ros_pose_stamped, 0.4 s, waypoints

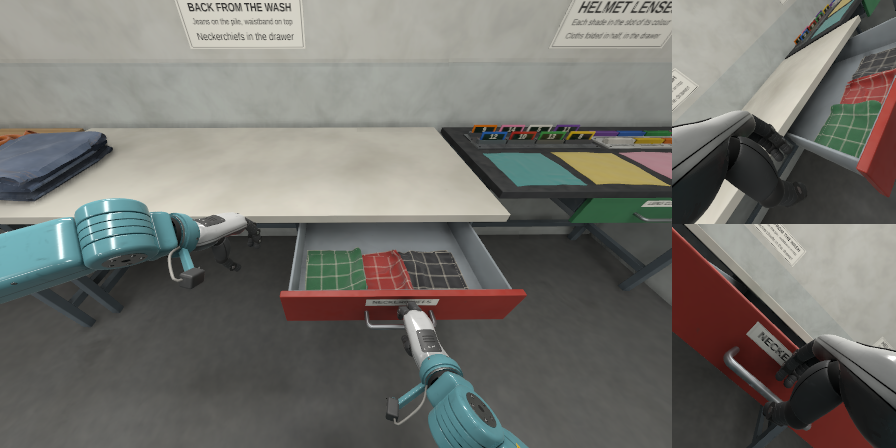R 429 -156 737, 47 0 -88, 88 0 47, 32, tips 15 24 124, 21 70 125, 4 71 125. L 512 188 896, 16 -8 -98, -89 42 -17, 43, tips 15 -18 125, 21 -75 126, 4 -75 126. Base. Head 0 42. Camera 195 0 1266, 74 0 -67, 0 -100 0
right_pose: {position: {x: 0.4294, y: -0.1557, z: 0.7370}, orientation: {x: 0.688, y: 0.685, z: 0.169, w: 0.171}}
right_gripper: {position: 0.0319}
right_thumb: {thumb_x: 0.0153, thumb_y: 0.0235, thumb_z: 0.1241}
right_index: {index_x: 0.0210, index_y: 0.0702, index_z: 0.1254}
right_middle: {middle_x: 0.0042, middle_y: 0.0706, middle_z: 0.1252}
left_pose: {position: {x: 0.5119, y: 0.1877, z: 0.8960}, orientation: {x: -0.535, y: 0.840, z: -0.074, w: 0.047}}
left_gripper: {position: 0.0425}
left_thumb: {thumb_x: 0.0147, thumb_y: -0.0179, thumb_z: 0.1246}
left_index: {index_x: 0.0211, index_y: -0.0753, index_z: 0.1257}
left_middle: {middle_x: 0.0043, middle_y: -0.0755, middle_z: 0.1260}
base: {forward: 0.0000, left: 0.0000, turn_left: 0.000}
head: {pan: 0.000, tilt: 0.736}

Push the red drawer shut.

right_pose: {position: {x: 0.4399, y: -0.1562, z: 0.7151}, orientation: {x: 0.687, y: 0.685, z: 0.169, w: 0.171}}
right_gripper: {position: 0.0318}
right_thumb: {thumb_x: 0.0152, thumb_y: 0.0239, thumb_z: 0.1242}
right_index: {index_x: 0.0210, index_y: 0.0710, index_z: 0.1254}
right_middle: {middle_x: 0.0042, middle_y: 0.0698, middle_z: 0.1252}
left_pose: {position: {x: 0.5118, y: 0.1877, z: 0.8960}, orientation: {x: -0.535, y: 0.840, z: -0.074, w: 0.047}}
left_gripper: {position: 0.0428}
left_thumb: {thumb_x: 0.0148, thumb_y: -0.0176, thumb_z: 0.1246}
left_index: {index_x: 0.0211, index_y: -0.0754, index_z: 0.1257}
left_middle: {middle_x: 0.0044, middle_y: -0.0749, middle_z: 0.1259}
base: {forward: 0.0001, left: 0.0000, turn_left: 0.000}
head: {pan: 0.000, tilt: 0.738}
